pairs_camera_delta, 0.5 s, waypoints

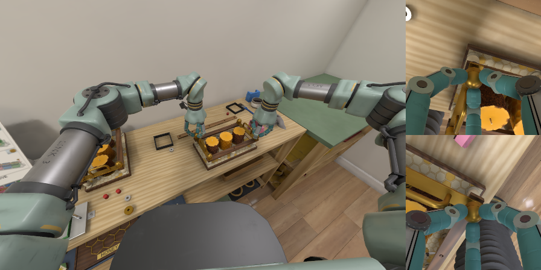R 258 -3 640, 0 70 71, 43 64 -63, 16, tips 0 -16 146, 14 8 146, -14 7 146. L -31 -7 645, 0 71 71, 28 -68 68, 17, tips 0 16 146, 14 -8 146, -14 -8 146. Base. Head -4 45. Camera 553, 0 -70 -71

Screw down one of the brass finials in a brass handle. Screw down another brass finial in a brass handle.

R: position x=+2 y=+0 z=+0 rotation rx=+0.0 ry=+50.6 rz=+50.9 grip=-16 thumb thumb_x=+0 thumb_y=+4 thumb_z=-1 index index_x=-4 index_y=-2 index_z=-2 middle middle_x=+6 middle_y=-3 middle_z=-2 | L: position x=+0 y=-1 z=+0 rotation rx=+0.4 ry=+50.7 rz=+50.9 grip=-15 thumb thumb_x=+0 thumb_y=-12 thumb_z=-6 index index_x=-15 index_y=+12 index_z=-10 middle middle_x=+15 middle_y=+5 middle_z=-8 | base forward=+0 left=+0 turn_left=+0.0
